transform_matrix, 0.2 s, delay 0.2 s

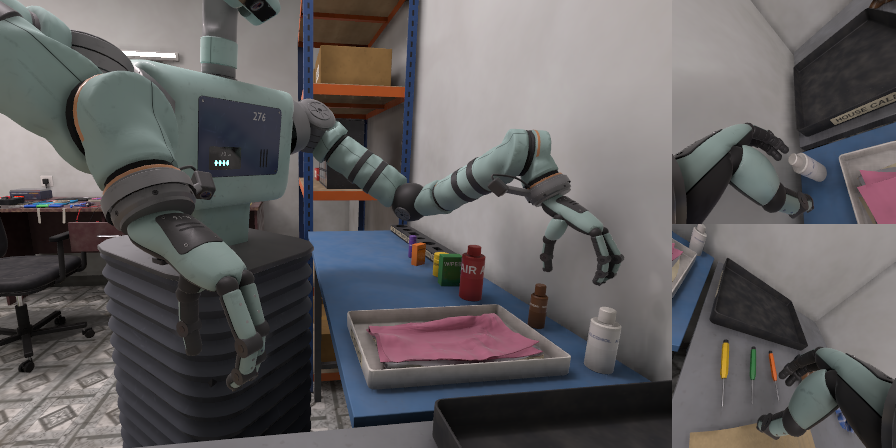R 395 -288 155, 0 0 -100, 100 1 0, 49, tips 12 9 104, 18 70 105, 4 70 105. L 621 183 142, 1 1 -100, -95 30 -1, 56, tips 13 -5 105, 18 -73 106, 3 -74 106. Base. Camera 612 -441 308, -56 81 -19, 82 57 1
right matrix: -0.007 1.000 0.004 0.395 1.000 0.007 0.000 -0.288 0.000 0.004 -1.000 0.155; gripper: 0.049; thumb: 0.012 0.009 0.104; index: 0.018 0.070 0.105; middle: 0.004 0.070 0.105
left matrix: -0.305 -0.952 0.008 0.621 -0.952 0.305 0.007 0.183 -0.010 -0.006 -1.000 0.142; gripper: 0.056; thumb: 0.013 -0.005 0.105; index: 0.018 -0.073 0.106; middle: 0.003 -0.074 0.106
base: 0.000 0.000 0.000

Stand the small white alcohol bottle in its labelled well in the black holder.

right matrix: -0.007 1.000 -0.003 0.404 1.000 0.007 0.000 -0.289 0.000 -0.003 -1.000 0.150
left matrix: -0.305 -0.952 -0.001 0.629 -0.952 0.305 0.008 0.182 -0.007 0.003 -1.000 0.136; thumb: 0.012 -0.006 0.105; middle: 0.003 -0.073 0.106
